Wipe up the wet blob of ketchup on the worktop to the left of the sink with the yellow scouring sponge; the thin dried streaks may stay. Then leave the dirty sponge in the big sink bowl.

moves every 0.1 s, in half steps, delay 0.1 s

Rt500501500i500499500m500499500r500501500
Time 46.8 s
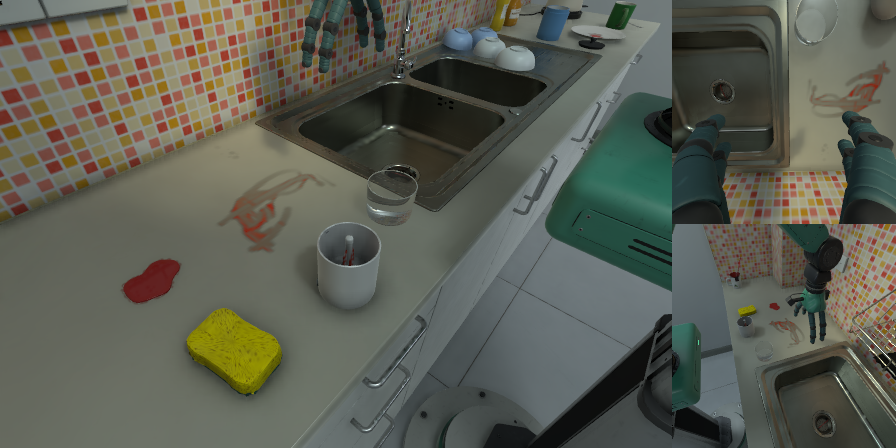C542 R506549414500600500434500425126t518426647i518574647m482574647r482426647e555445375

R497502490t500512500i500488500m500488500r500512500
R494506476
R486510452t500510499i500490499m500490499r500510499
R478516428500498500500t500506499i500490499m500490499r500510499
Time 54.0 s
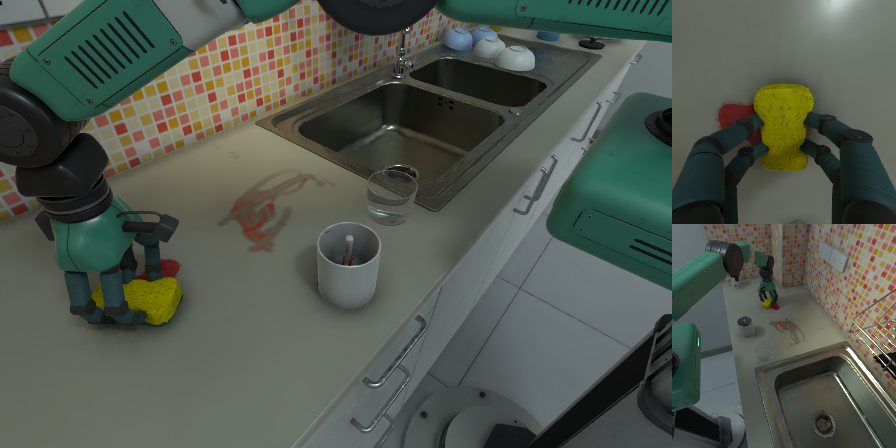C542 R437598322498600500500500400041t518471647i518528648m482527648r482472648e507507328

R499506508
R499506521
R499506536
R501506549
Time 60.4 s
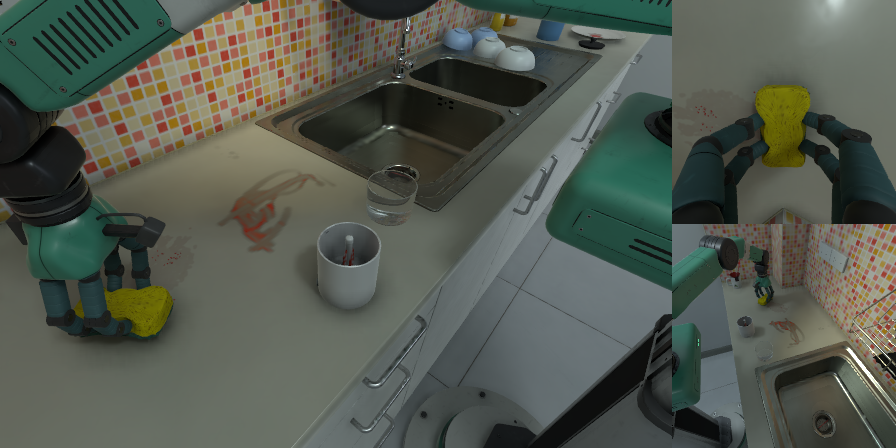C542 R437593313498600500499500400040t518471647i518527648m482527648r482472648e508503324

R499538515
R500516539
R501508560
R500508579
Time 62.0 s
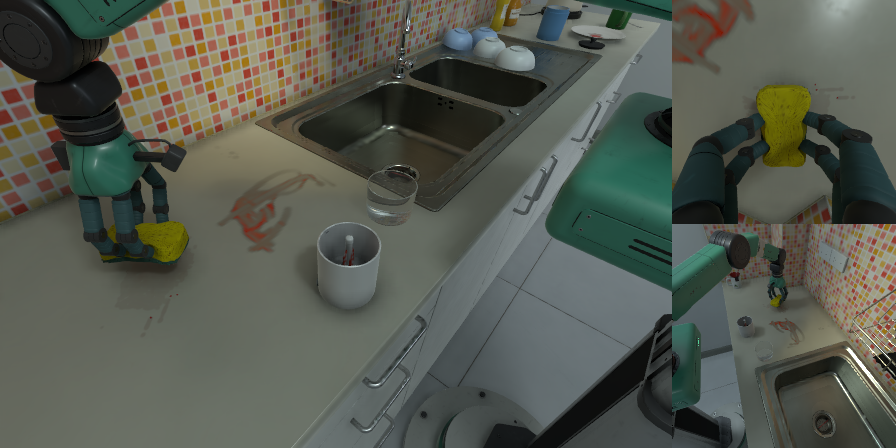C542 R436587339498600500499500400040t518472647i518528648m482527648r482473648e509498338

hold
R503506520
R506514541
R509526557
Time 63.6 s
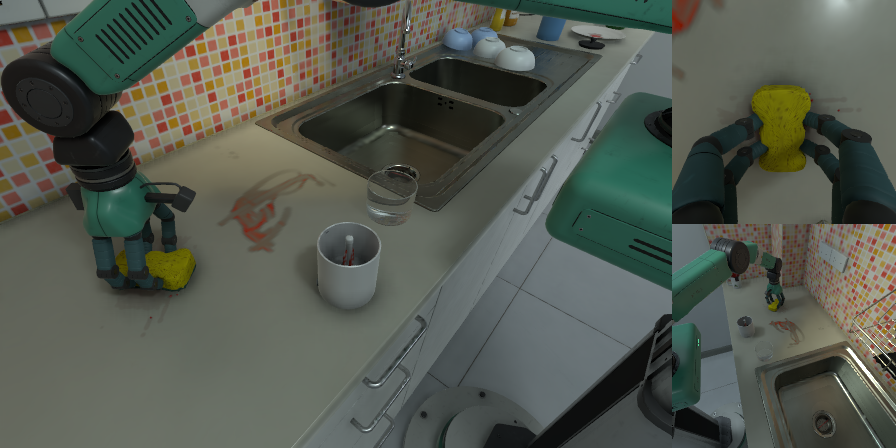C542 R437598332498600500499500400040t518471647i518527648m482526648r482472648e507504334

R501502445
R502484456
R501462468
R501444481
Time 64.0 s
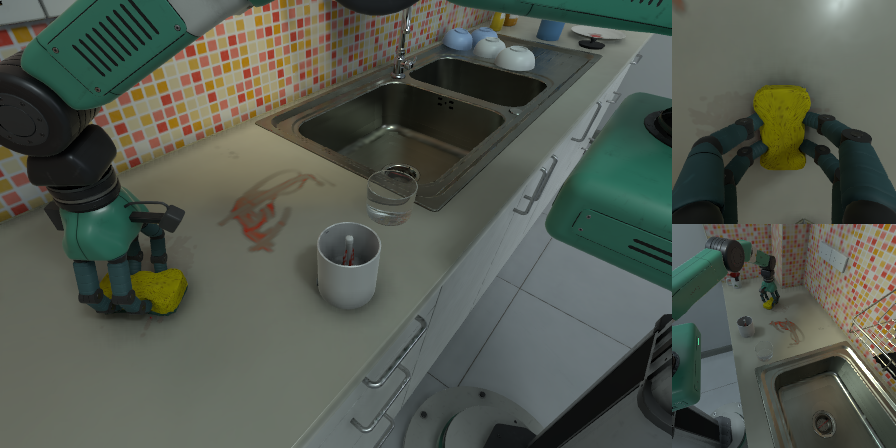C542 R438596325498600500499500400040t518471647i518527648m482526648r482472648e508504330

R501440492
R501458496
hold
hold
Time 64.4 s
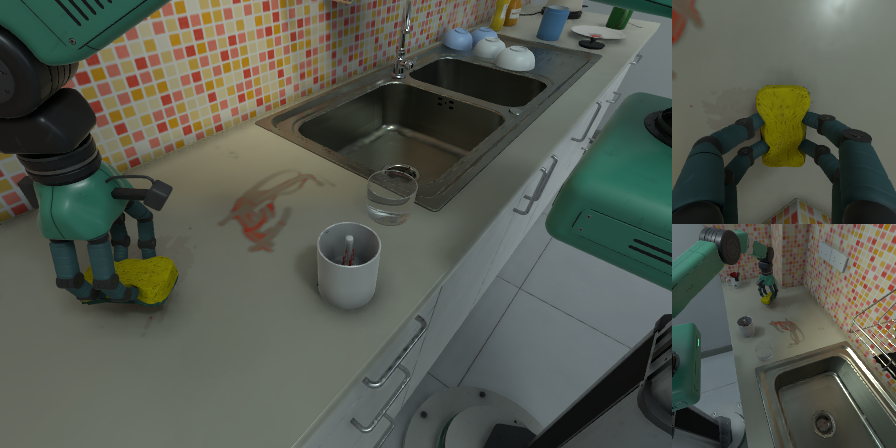C542 R438587323498600500499500400040t518471647i518527648m482527648r482472648e509497329

hold
hold
hold
R504486506
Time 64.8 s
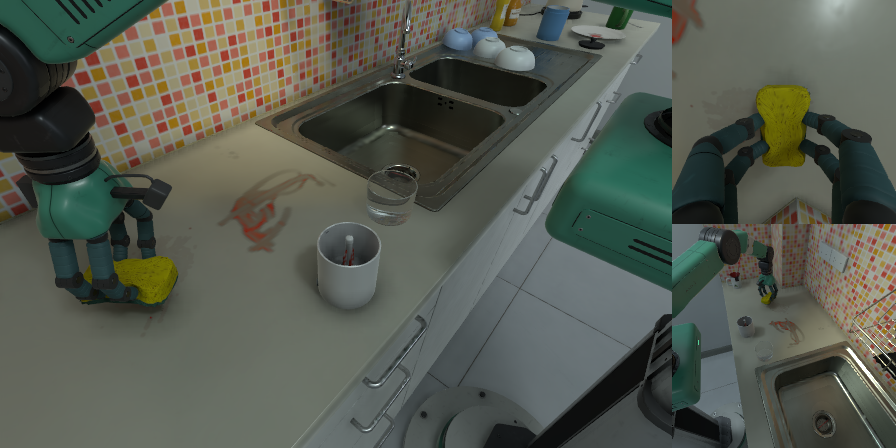C542 R438587323498600500499500400040t518471647i518527648m482527648r482472648e509497329

R511470515
R522444527
R533428538500504500500
R544416553500508500500
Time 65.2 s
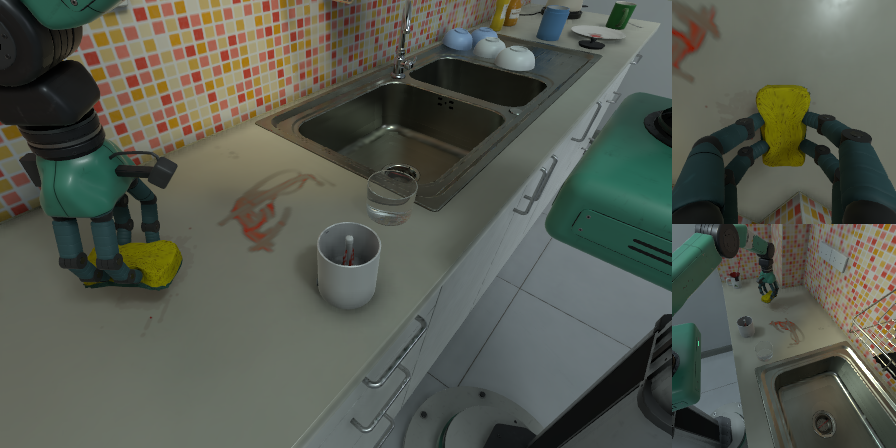C542 R441578327498600500499500400040t518471647i518527648m482527648r482472648e512487331

R558420567500512500500
R570438582500518500500
R579460591501522498500
R581482597501526498500
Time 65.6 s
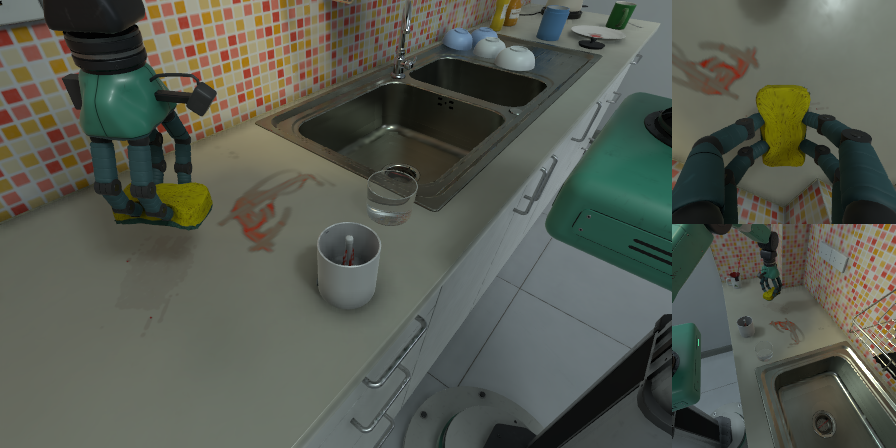C542 R451567339497600500490500400040t518472647i518527648m482527648r482472648e519472337

R583494597501528498500
R583500597500530500500
R583500597500532500500
R583500597501532498500
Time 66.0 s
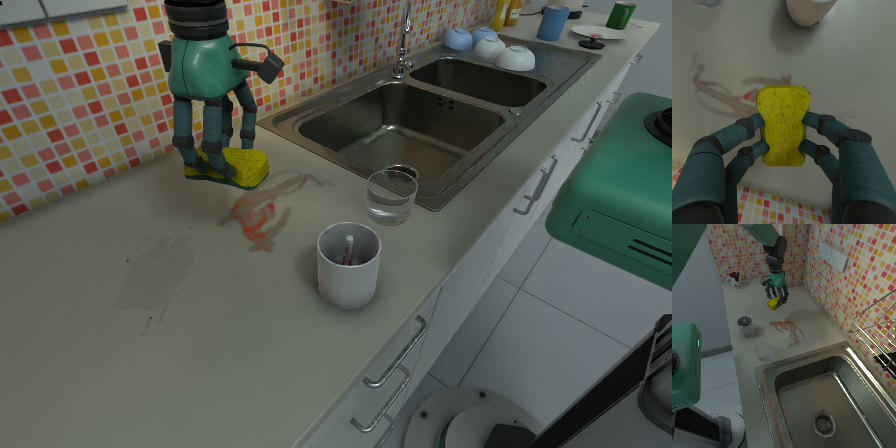C542 R467565358497600500472500404040t518472647i518527648m482527648r482472648e528460347

R582500595501530498500
R581502597501530498500
R583504597500532500500
R585506598500532500500
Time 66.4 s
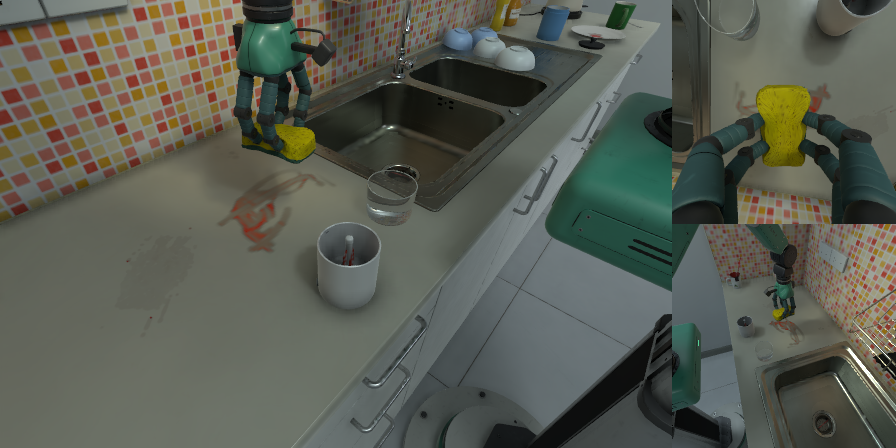C542 R484566379498600501451500413040t518472647i518527648m482527648r482472648e538452360

R584510595501530498500
R583516597501530498500
R581520597501530498500
R581524597500532500500
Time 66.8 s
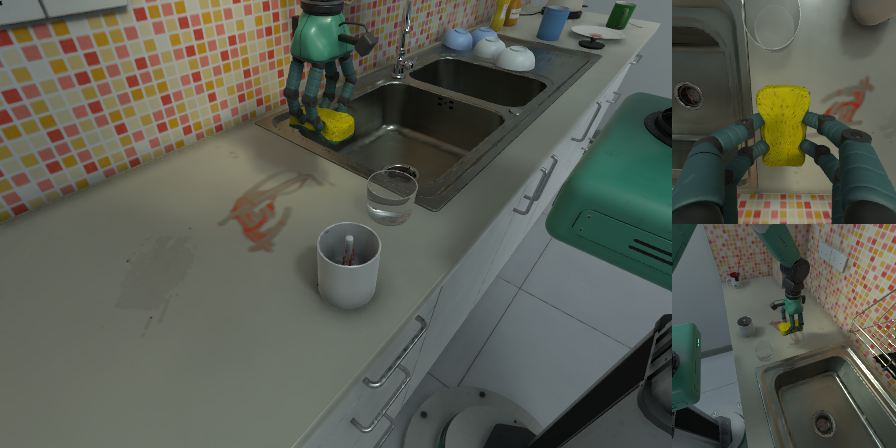C542 R498568395498600501436500423040t518472647i518527648m482527648r482472648e544450368

R582524595502532501500
R581526592503528499500
R582528595501524498500
R580530594501520498500
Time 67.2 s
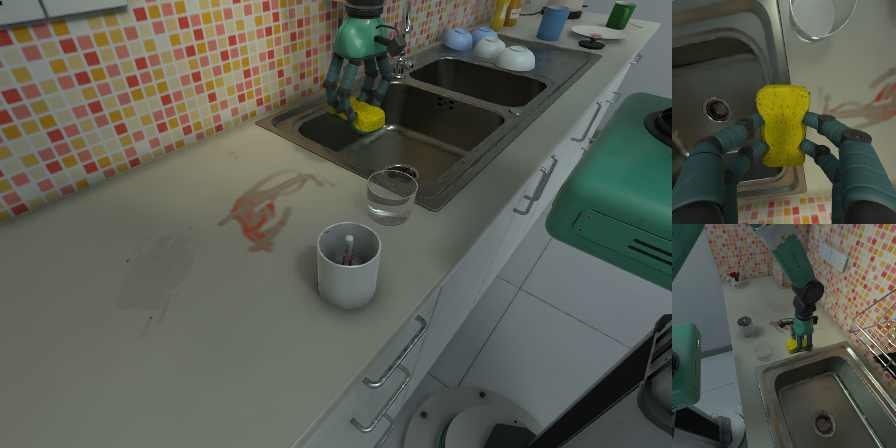C542 R516573415499600501421500438040t518472647i518527648m482527648r482472648e552452383

R578536593500516500500
R574548588500512500500
R570564582
R559584571503504499500
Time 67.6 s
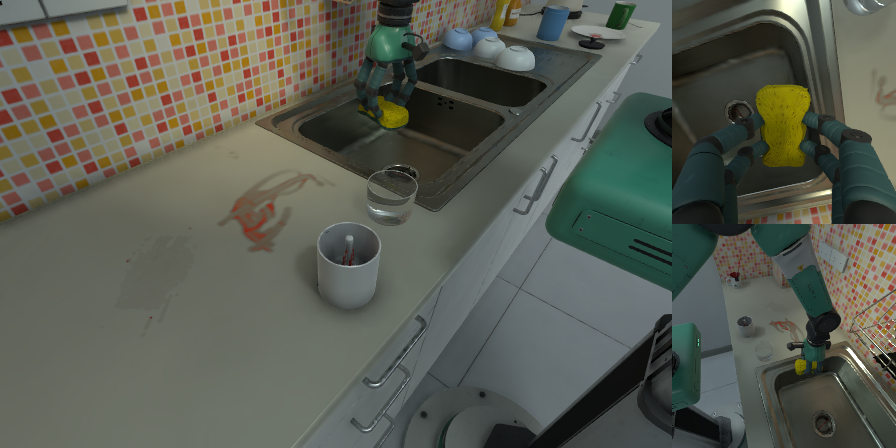C542 R528580430499600501416499445040t518472647i518527648m482527648r482472648e557456393

R549600557
R533614538
R519620522
R509626510
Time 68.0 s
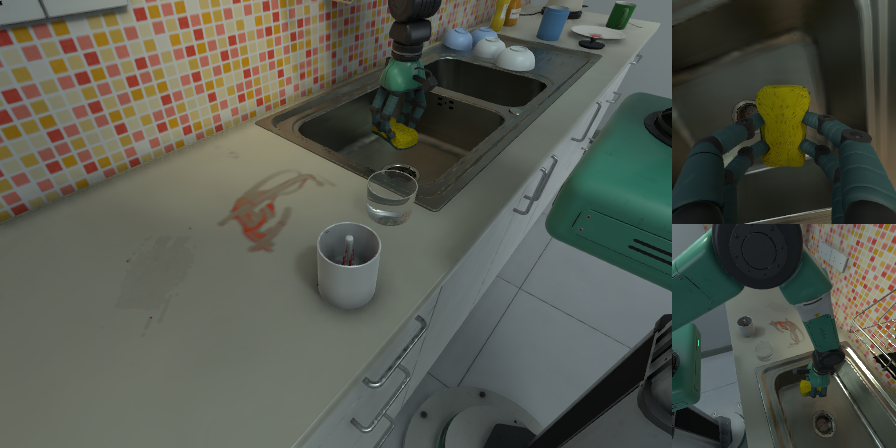C542 R537600440499600501416500446040t518472647i518527648m482527648r482472648e558469406

R503626503
R500624500
R498616499
R501598498
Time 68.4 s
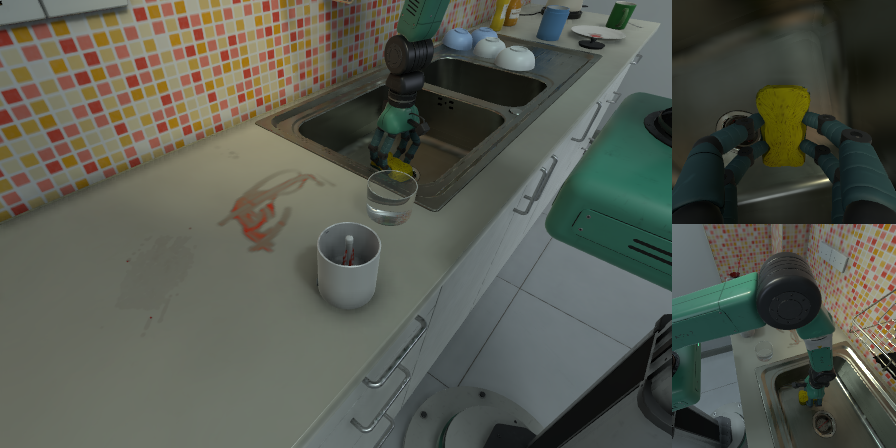C542 R537623441499600502416500446040t518472647i518527648m482527648r482472648e554488415

R501578498
R500558500
R500542500
R500524500
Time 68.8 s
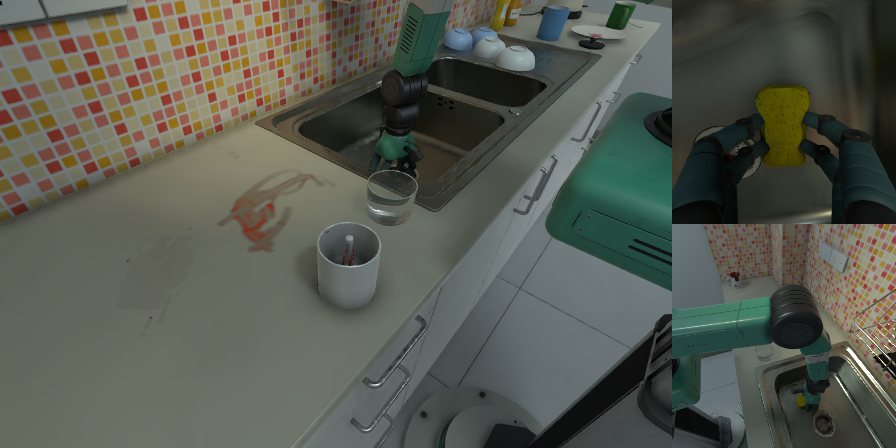C542 R537638441499600502416500446040t518472647i518527648m482527648r482472648e552503418

hold
hold
R500502500
hold
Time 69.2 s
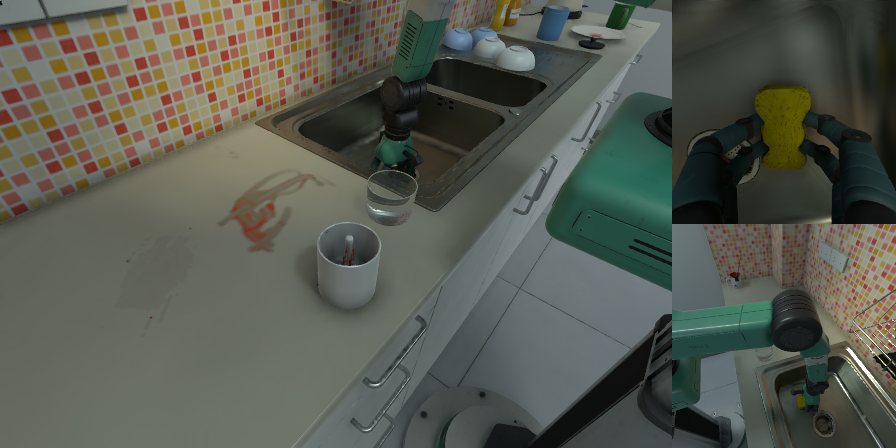C542 R537640441499600502416500446040t518471647i518528648m482527648r482472648e552506418

Rt500491499i500510498m500512499r500490499
Rt500476498i500525497m500527498r500475498
Rt500475498i500527497m500528497r500473497
Rt500486499i500518498m500517498r500482498
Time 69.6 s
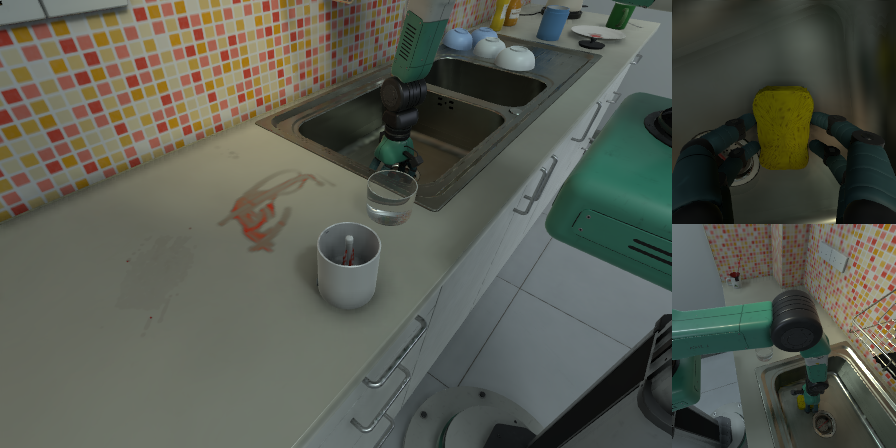C542 R537640441499600502416500446081t518451646i518548646m482548646r482452647e552506418

Rt500499500i500503500m500502500r500497500
Rt500504501i500496501m500496501r500504501
Rt500504501m500495501r500505501
Ri500497501
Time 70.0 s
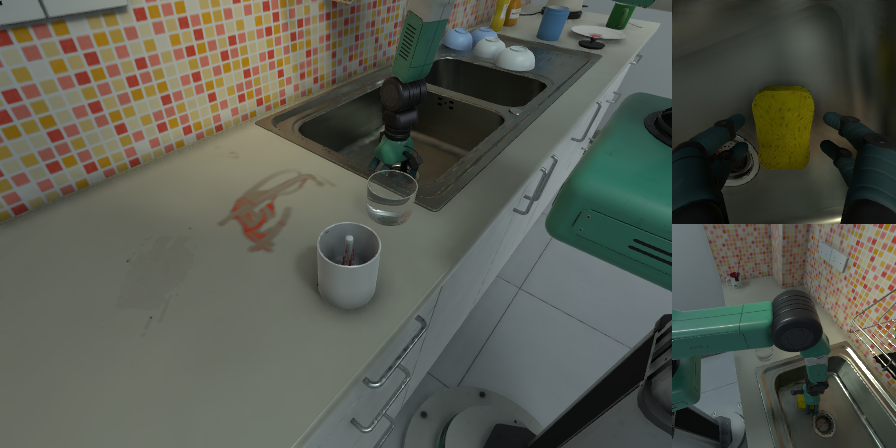C542 R537640441499600502416500446085t518450646i518551646m482551646r482449646e552506418

R500492500
R500478500
R500456500
R500432500
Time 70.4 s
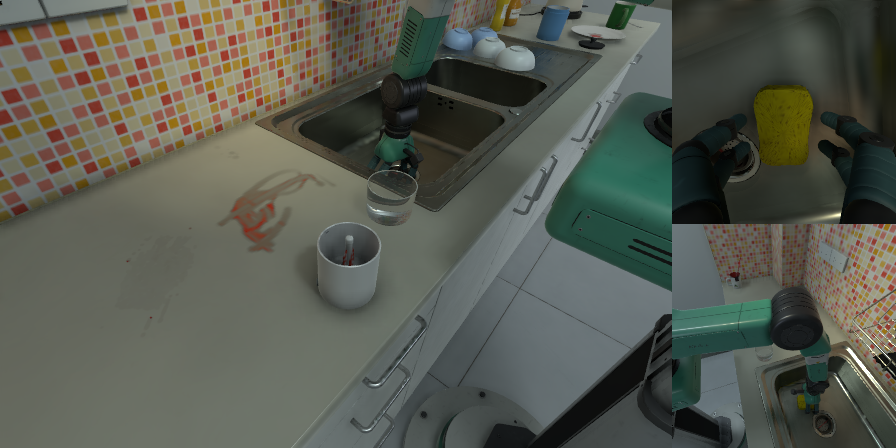C542 R537637441499600502416500446082t518451647i518549647m482549647r482450647e552504418

R500408500
R501392498
R504384495
R507382494
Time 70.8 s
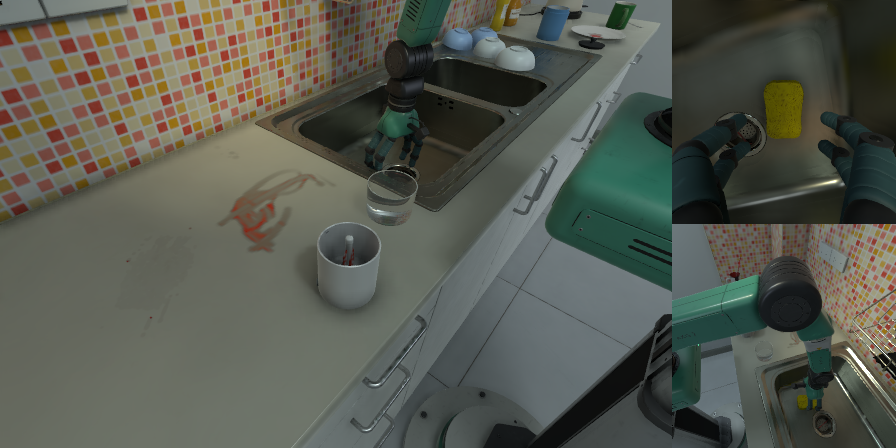C542 R537620441499600502416500446082t518451647i518549647m482549647r482450647e554490415

R508386495
R507398494
R506418496
R503442497
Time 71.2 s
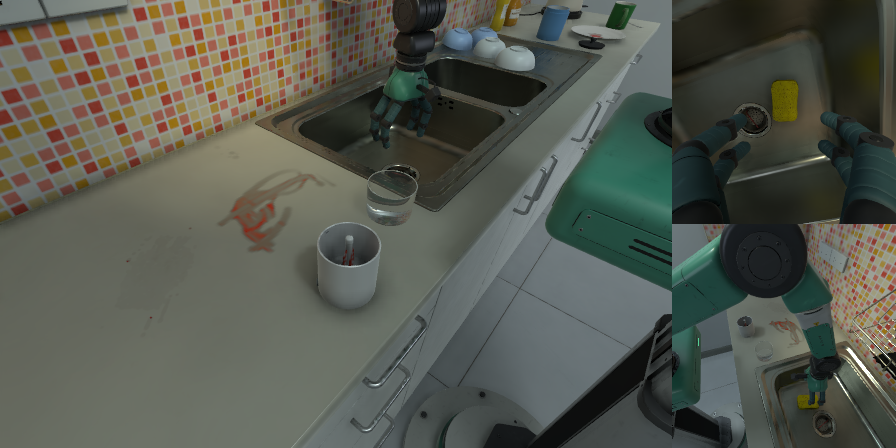C542 R539599440499600502416500446082t518451647i518549647m482549647r482450647e558472408

R503466499
hold
R500496500
hold
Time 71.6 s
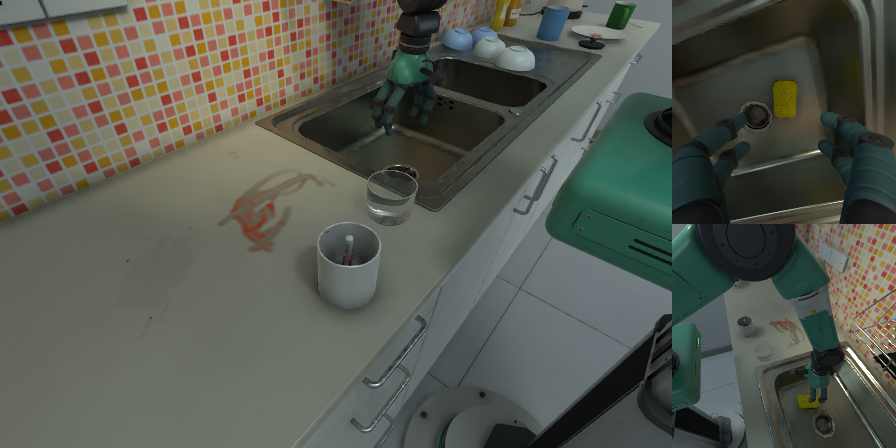C542 R539593439499600502416500446082t518451647i518549647m482549647r482450647e561465405

hold
hold
hold
hold
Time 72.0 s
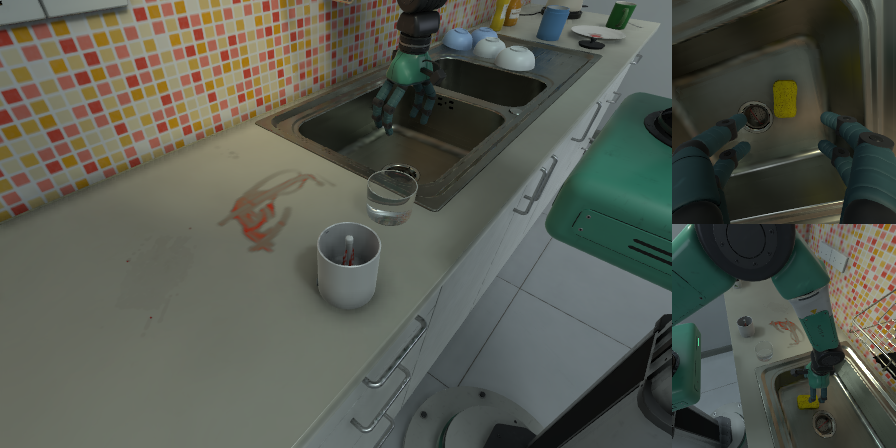C542 R539593439499600502416500446082t518451647i518549647m482549647r482450647e561465405

hold
hold
hold
hold
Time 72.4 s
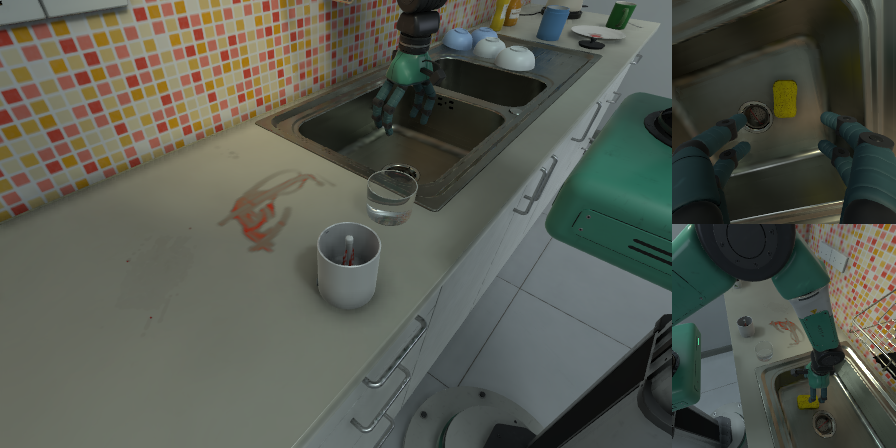C542 R539593439499600502416500446082t518451647i518549647m482549647r482450647e561465405

hold
hold
hold
hold
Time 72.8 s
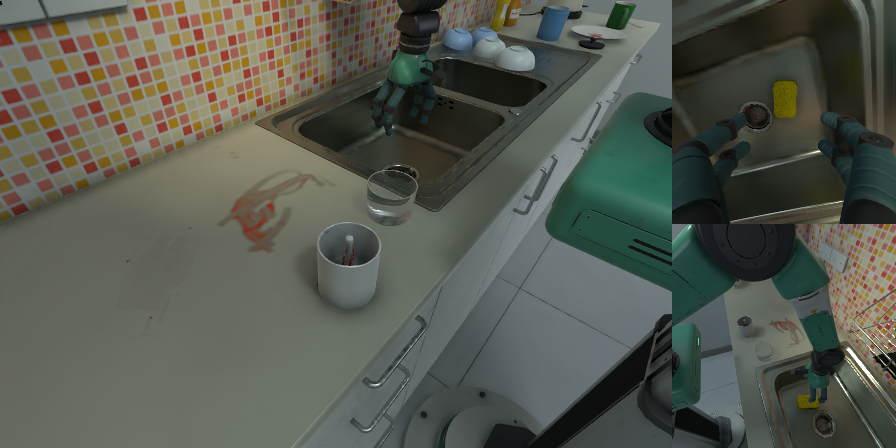C542 R539593439499600502416500446082t518451647i518549647m482549647r482450647e561465405

hold
hold
hold
hold
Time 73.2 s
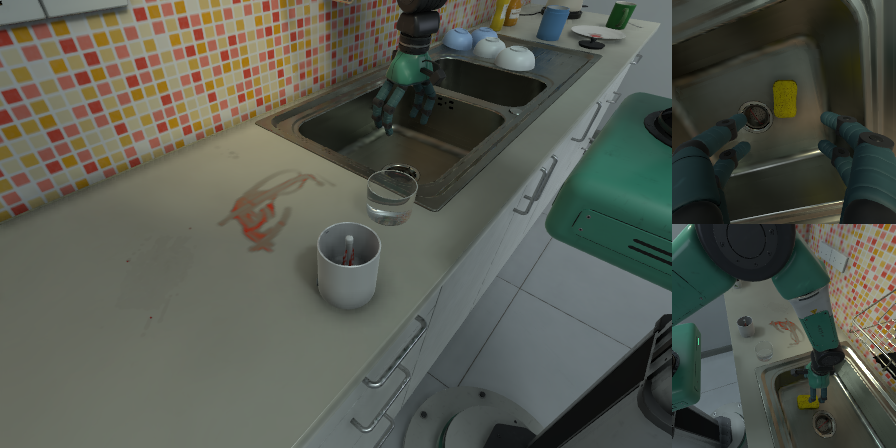C542 R539593439499600502416500446082t518451647i518549647m482549647r482450647e561465405

done
